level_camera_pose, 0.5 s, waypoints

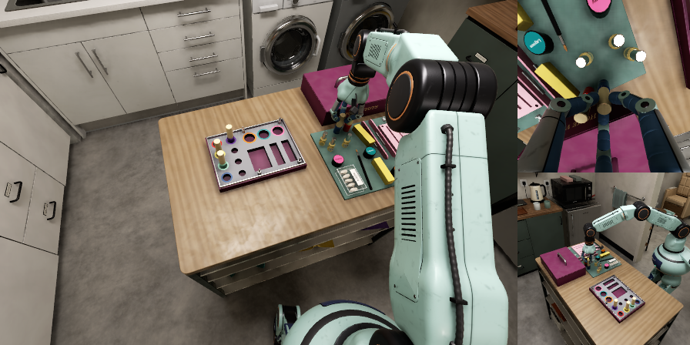R 288 612 596, 0 100 0, -75 0 66, 19, tips 0 -16 147, 15 9 147, -16 9 146. Base. Head 7 59. Camera 701, 0 85 52, 100 0 0
R572653399500600500425500566019t500500500i500500500m500500500 B500500500 E500500

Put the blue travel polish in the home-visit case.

R572652399500600500425500566001t500516492i480488488m519489489
